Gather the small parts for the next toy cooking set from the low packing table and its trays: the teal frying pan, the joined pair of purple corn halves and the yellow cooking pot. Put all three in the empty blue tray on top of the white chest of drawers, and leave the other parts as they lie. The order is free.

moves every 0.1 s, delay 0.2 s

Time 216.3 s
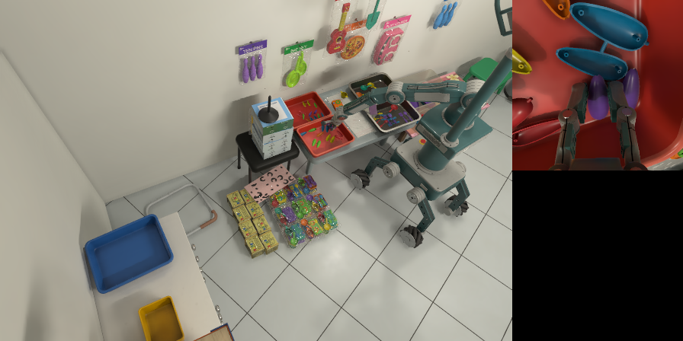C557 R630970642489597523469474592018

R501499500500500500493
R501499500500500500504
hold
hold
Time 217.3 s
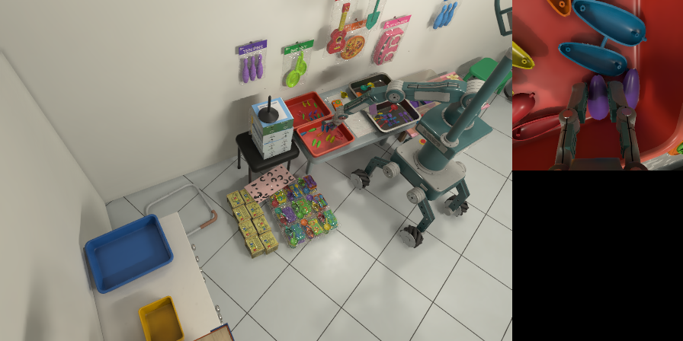C557 R630968642489597523469474592017

R504449487
R503448485
R500448481
R496450478
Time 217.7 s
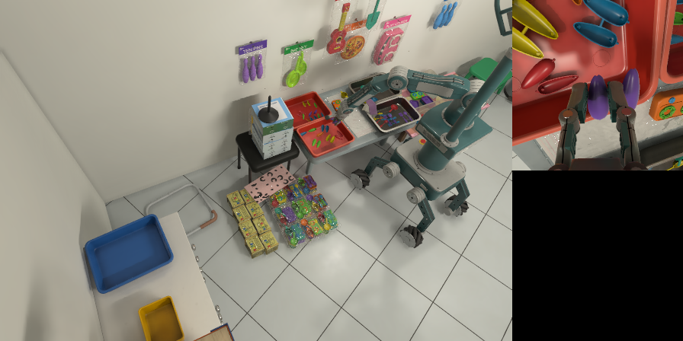C557 R632951637488596524469474591017

R492452475
R490452473
R490452473
R490453474
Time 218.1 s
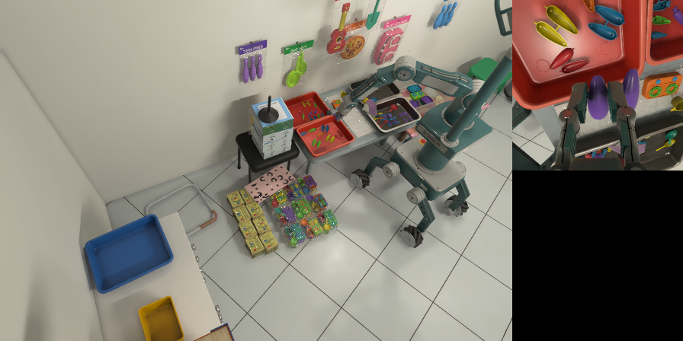C557 R629927626488596524469474591017

R490453473
R489452473
R489453474
R490453473
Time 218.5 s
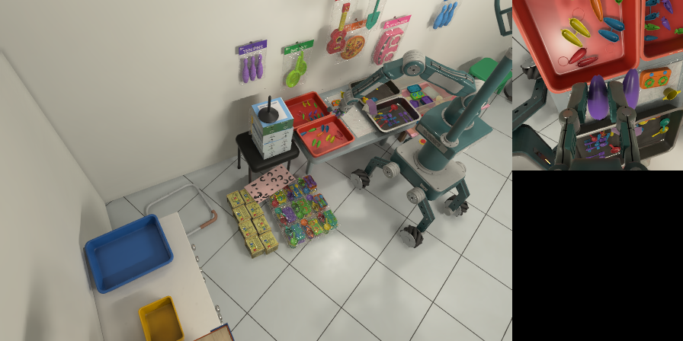C557 R625907615489597524469474592017

R490453473
R490454474
R490454474
R490453473
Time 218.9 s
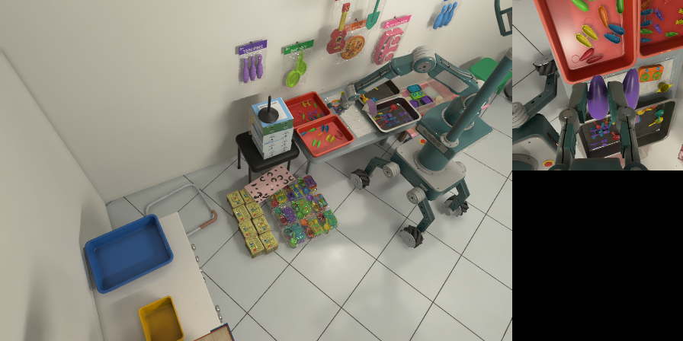C557 R620889604489597523469474592017

R490453473
R490454474
R490456476
R492460478
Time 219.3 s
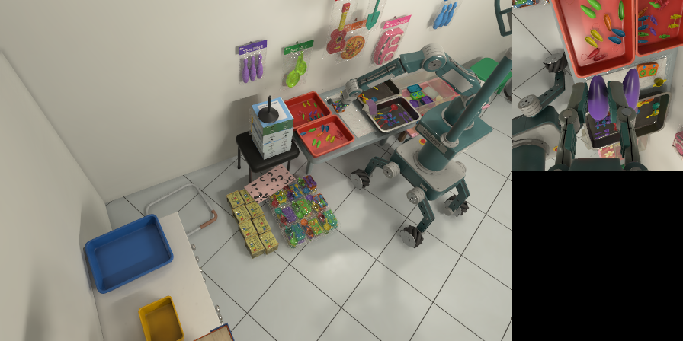C557 R616869592489597523469474592017

R494470482
R497480489
R499489495
hold
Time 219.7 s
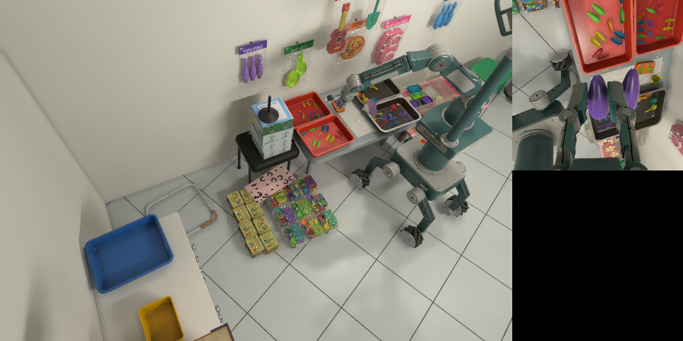C557 R611852582489597523469474592017

hold
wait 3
B498501500
B493504499
R501498499 B486509497
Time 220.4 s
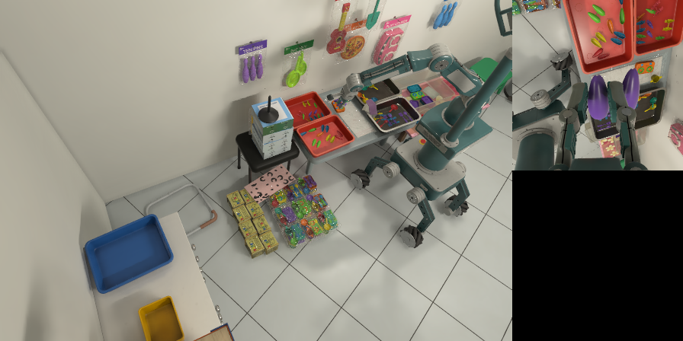C557 R611851582489597523469475592017

B478514496
B471518495
B464522493
B459526492
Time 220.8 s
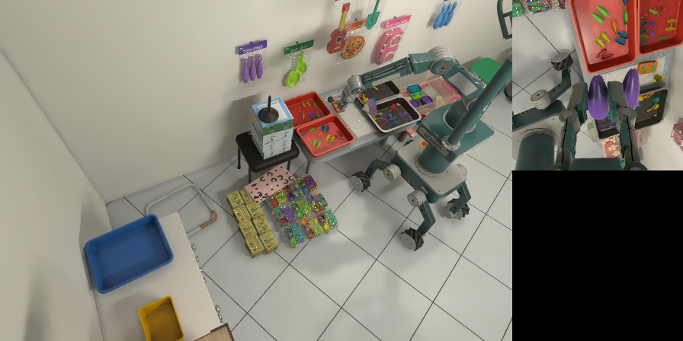C557 R611850578489597523470475592017

B454529491
B450531491
B446532490
B443534489
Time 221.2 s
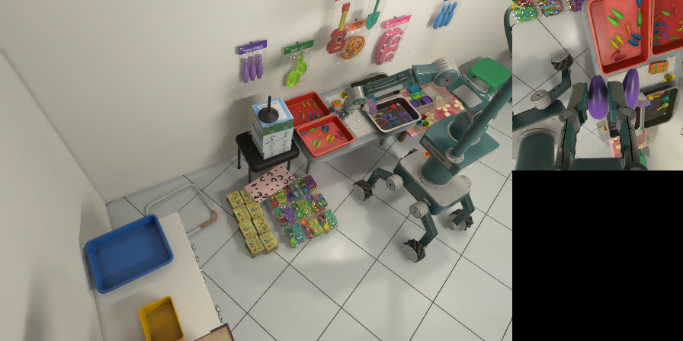C557 R611851561489597523472475592017

B442536489
B442536489
B443536489
B444535490
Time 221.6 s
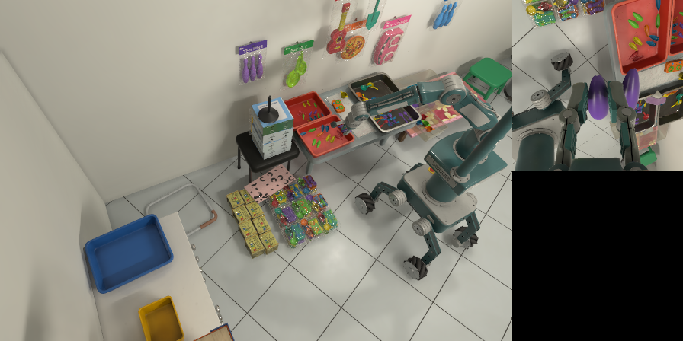C557 R611851535490597524475475593017

B446533490
B449531491
B454528492
B459525492
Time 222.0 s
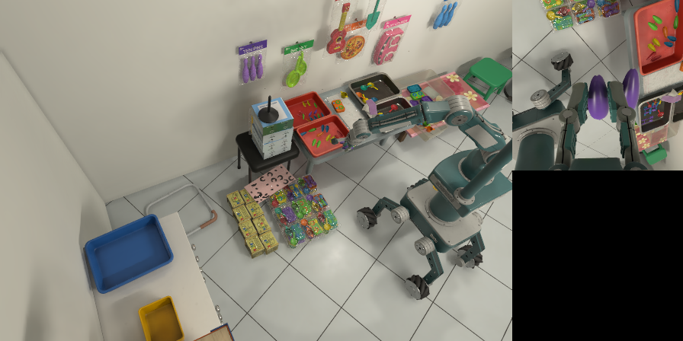C557 R609851510491597524478474594017

B465521493
B471518495
B478514496
B485509497
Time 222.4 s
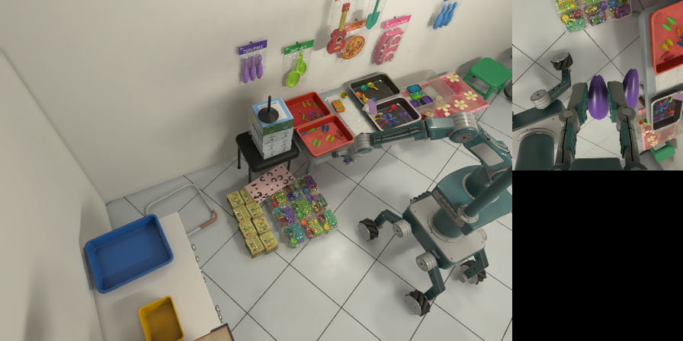C557 R608851493492597524480474595017

B493504499
R502498500 B498502500
B501505500
B501511500
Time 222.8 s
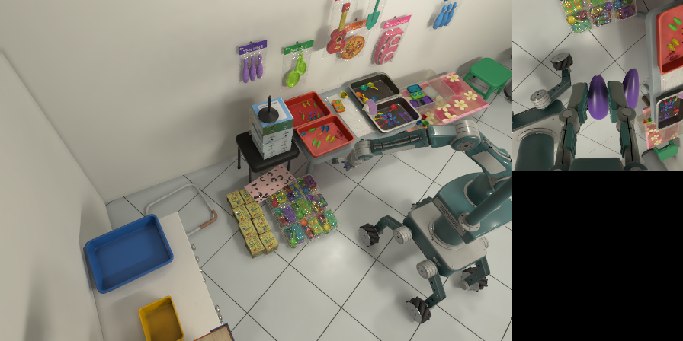C557 R607851486492597524481474595017

B500517500
B499523499
B500528499
B500532500
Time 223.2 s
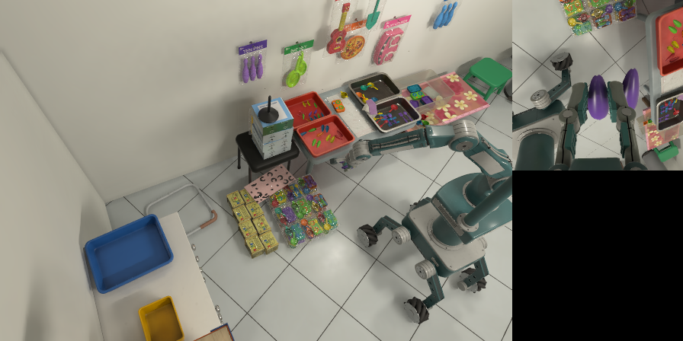C557 R604850484492597524481475595017

B500536500
B500540500
B500544500
B500548500
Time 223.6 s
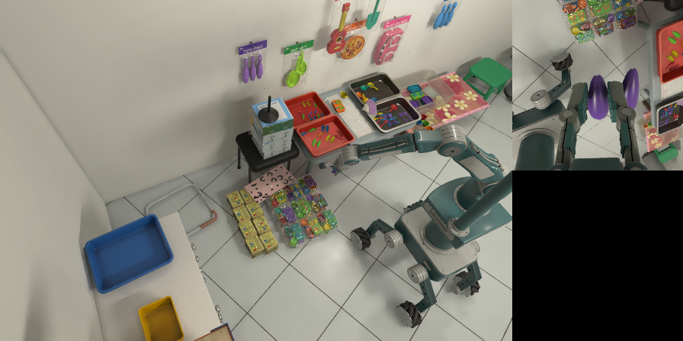C557 R591851479492597524481475595017

B500553499
B500557499
B500560500
B500563500
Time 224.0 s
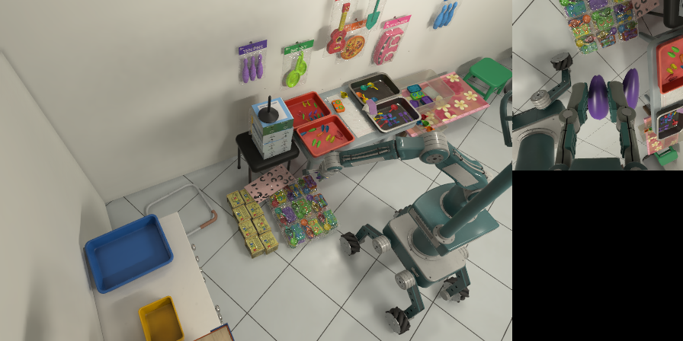C557 R572851470492597524481475595017

B500565499
B500567499
B500569500
B500571500
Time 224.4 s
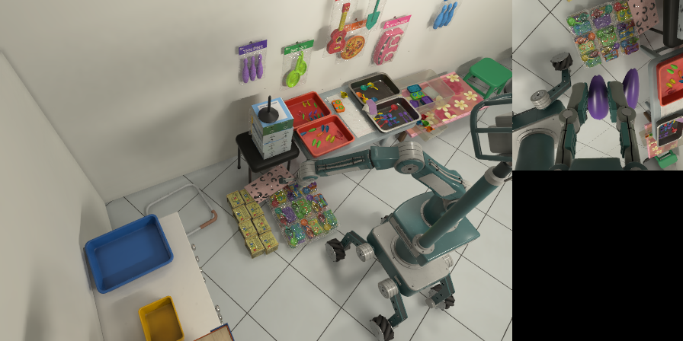C557 R546851459492597524481475595017

B500572499
B500572499
B500573500
B500573500
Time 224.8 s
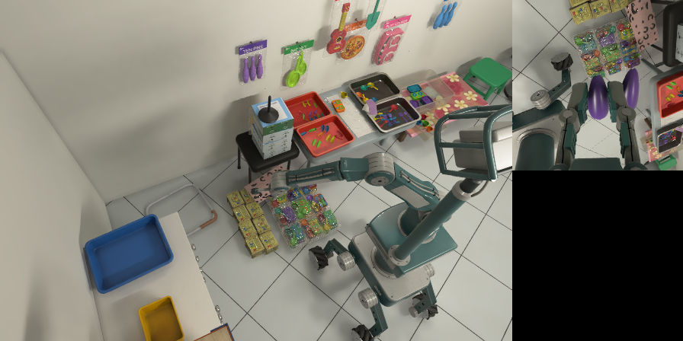C557 R517851446492597524482475595017

B500572499
B500571499
B500570500
B500568500
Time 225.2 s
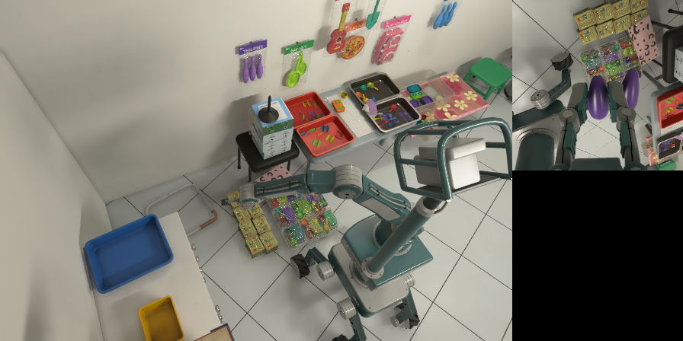C557 R488851433492597524482475595017

B500566500
B500564500
B500561499
B500558499
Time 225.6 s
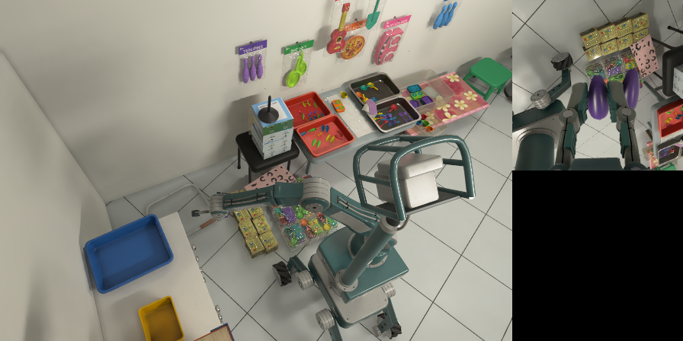C557 R460851421492597524482475595017

B500554500
B500551500
B500547500
B500543499
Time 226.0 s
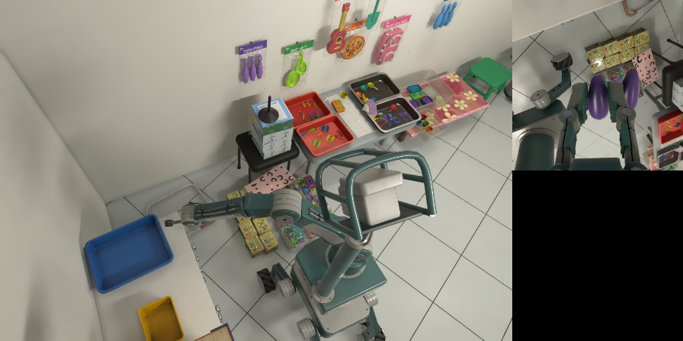C557 R436851411492597524482474595017

B500538499
B500533500
B500528500
B500523500
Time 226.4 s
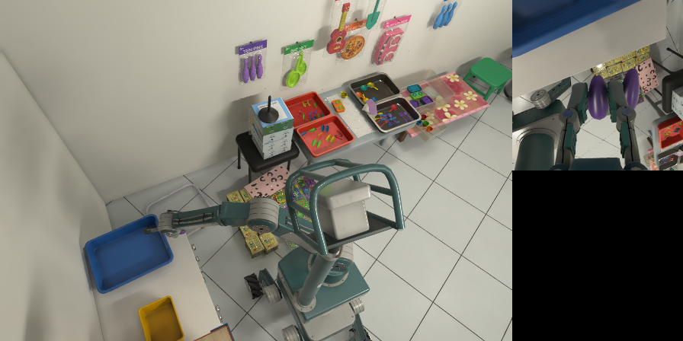C557 R418851403492597524482474595017

B500518500
B500513500
B500508500
hold
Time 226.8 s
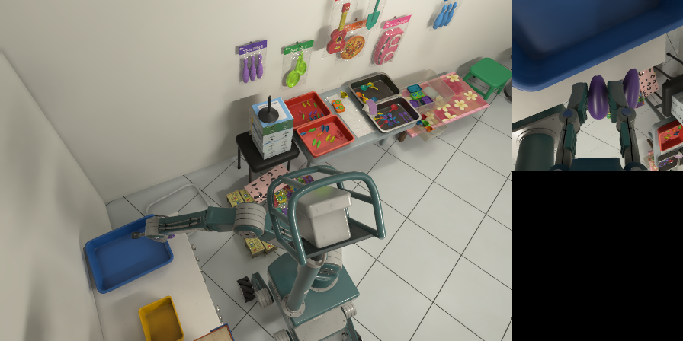C557 R409851399492597524482474595017

hold
R500498498
R494500491
R486503482
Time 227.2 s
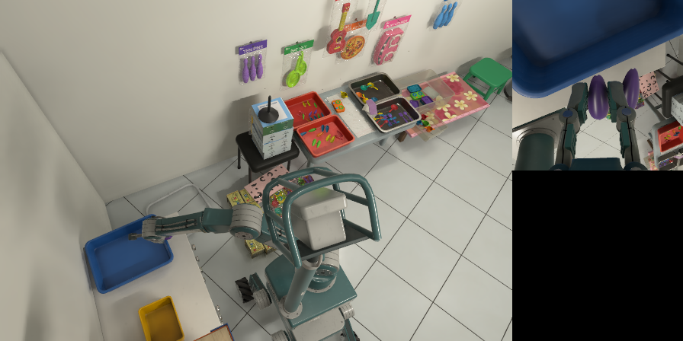C557 R407851398492597524482475595017

R478505472
R473508467500499501500
R474518472
R479527482
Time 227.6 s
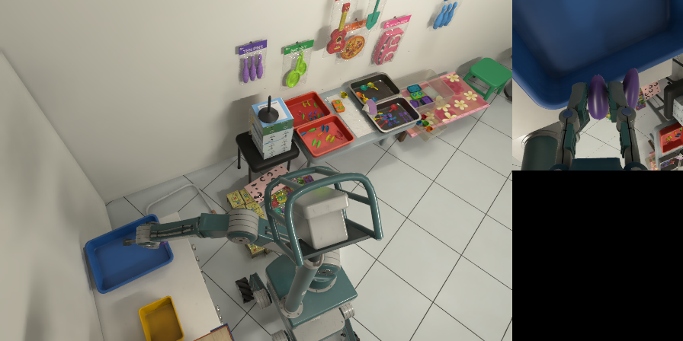C557 R401852391492597524482475595017

R488533494
R495533504
R499526507
R500518506
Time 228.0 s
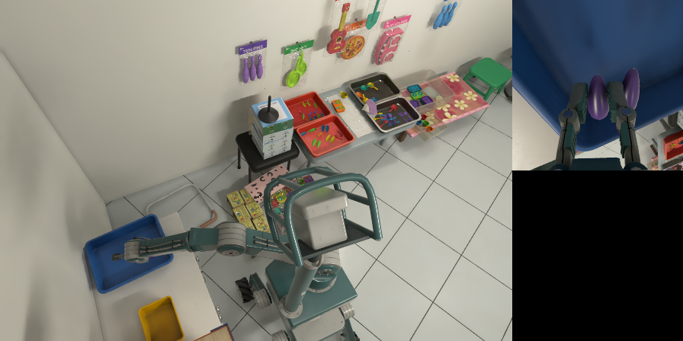C557 R391863383492597524481474595017

R500512504
R501510503
R501504501
hold
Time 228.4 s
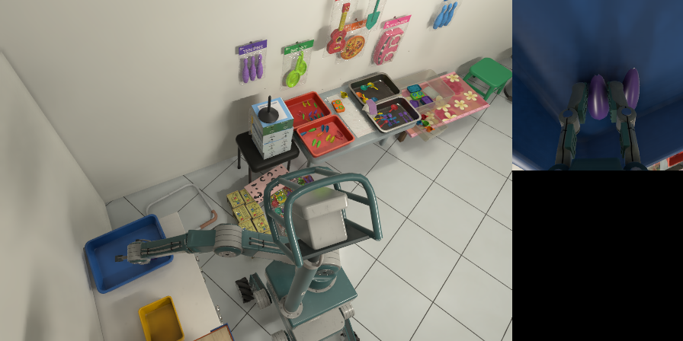C557 R390874385491597524481475595017

hold
hold
R501498500500500500510
R501499500500500500506
hold
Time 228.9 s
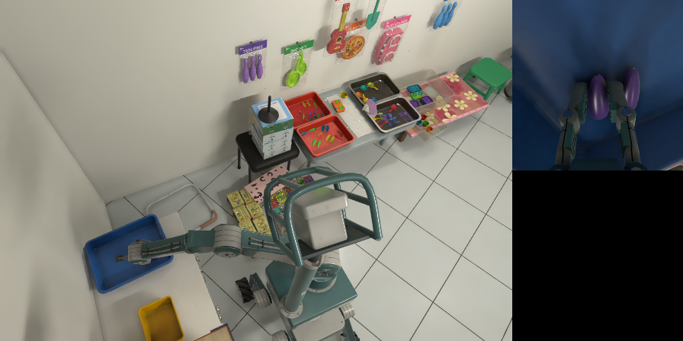C557 R390875386491597524481474595017

hold
R502493498
R503483496
R503471493501500500533
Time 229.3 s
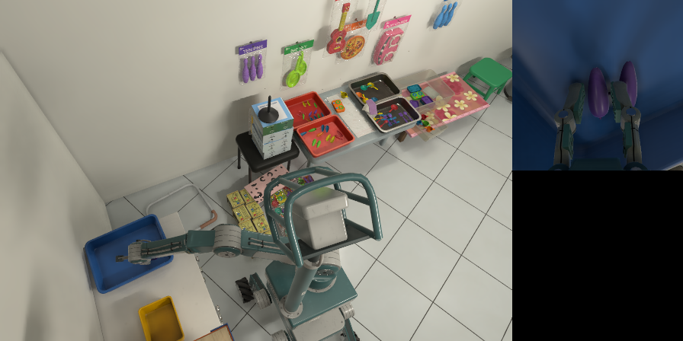C557 R390875386491597524481475595023

R504461490
R509456489499500500500
R517456491497500499500
R528466494494500498500
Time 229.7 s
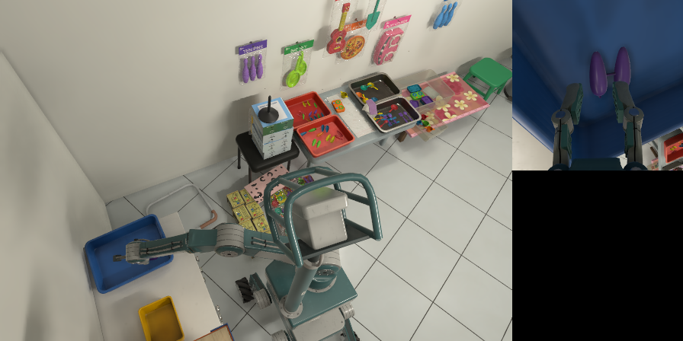C557 R391864383491596525481474595033

R540482499490500496500
R546493503488500495500
R545497503488500496500
R537498502490500496500
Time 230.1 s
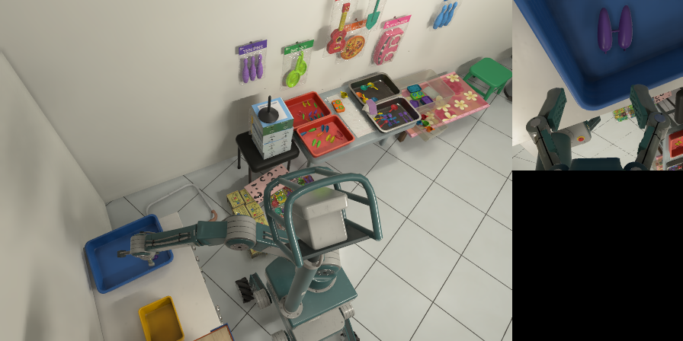C557 R400851380493598518481481596056

R527498502493500497500
R516498501496500498500
R507498501
hold
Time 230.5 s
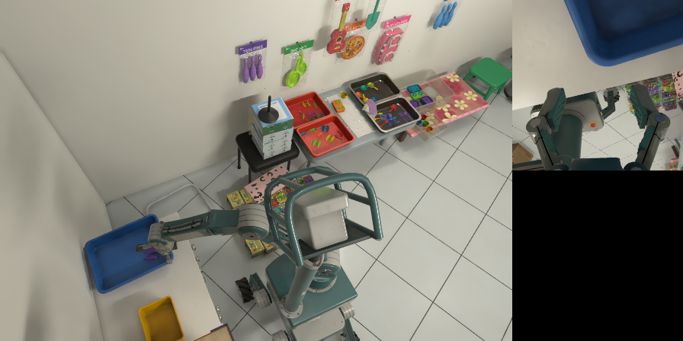C557 R418850381499600501480498598056

hold
hold
hold
B500496500
B500490500
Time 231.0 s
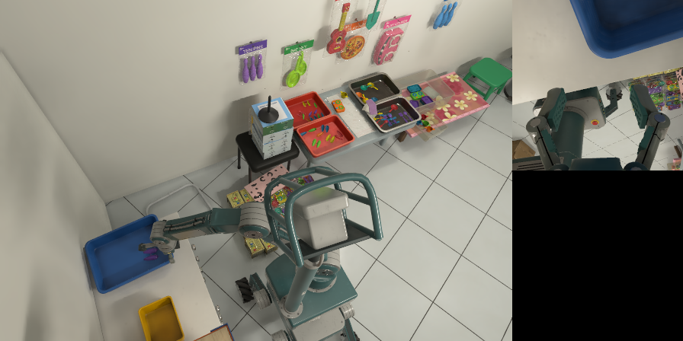C557 R420850381500600500480500598056

B500483500
B500478500
B500473500
B501468500
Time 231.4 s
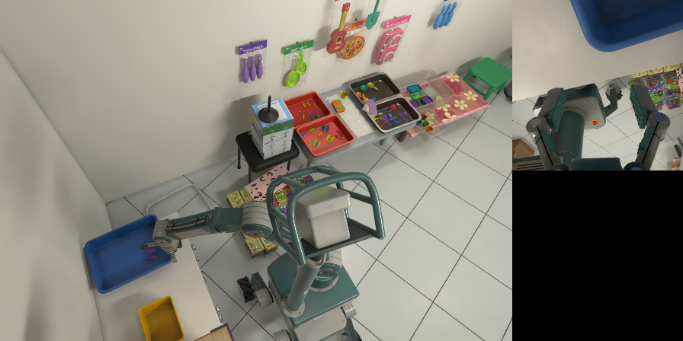C557 R422850382500600500480500598056

B501464500
B500460500
B500455500
B500451501
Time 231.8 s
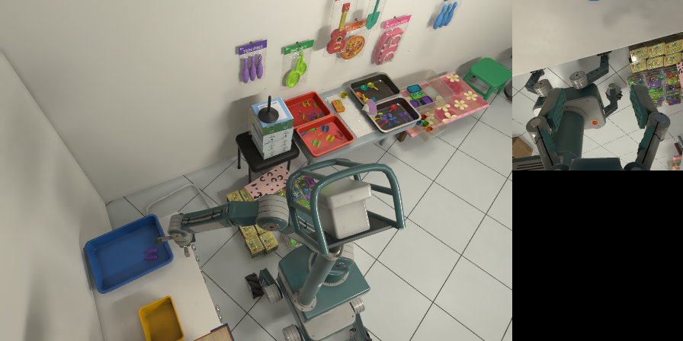C557 R436850389500600500480500598056

B501447501
B501444500
B501440500
B500437500
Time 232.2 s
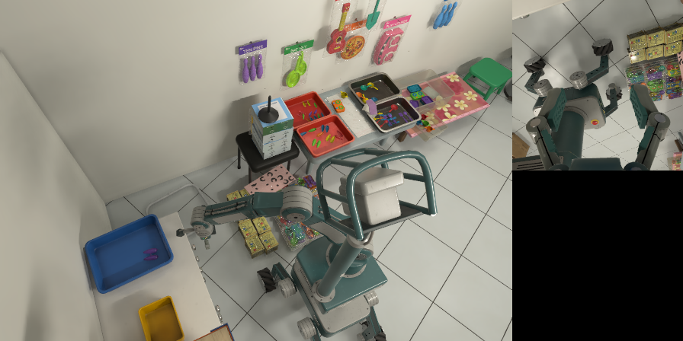C557 R456850397500600500480500598056

B500435500
B500433500
B501431500
B501429500
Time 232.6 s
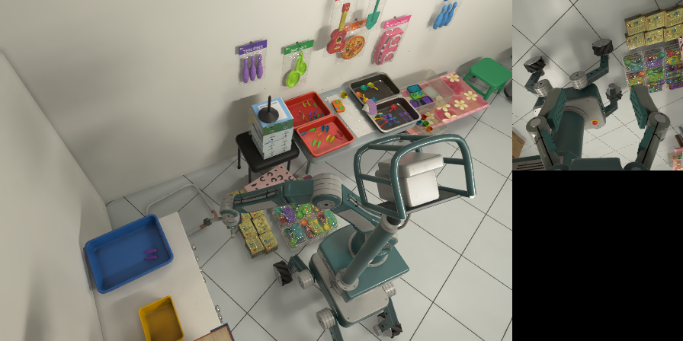C557 R481850409500600500480500598056

B501428501
B500427501
B500427500
B501427500
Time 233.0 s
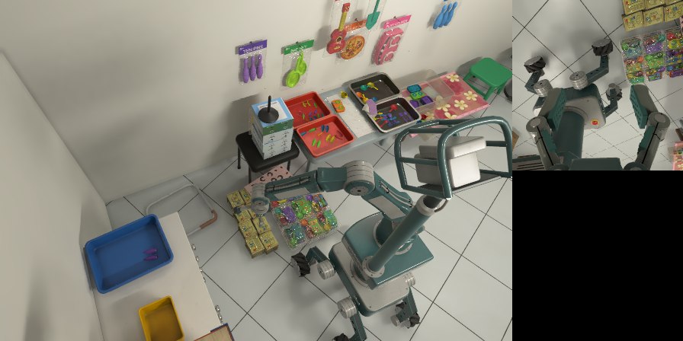C557 R509850422500600500480500598056

B501428500
B501429500
B500431500
B501432500
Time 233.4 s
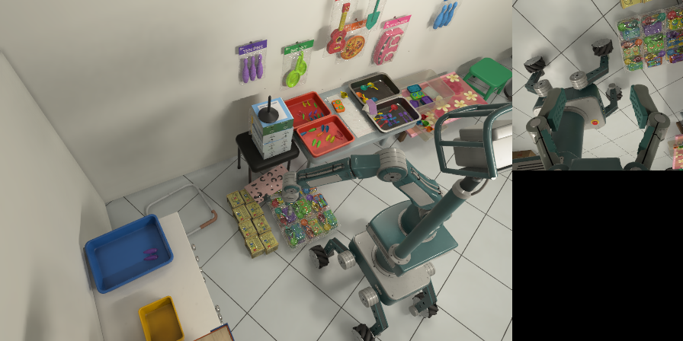C557 R539850435500600500480500598056

B501434500
B501437501
B500440501
B500443500
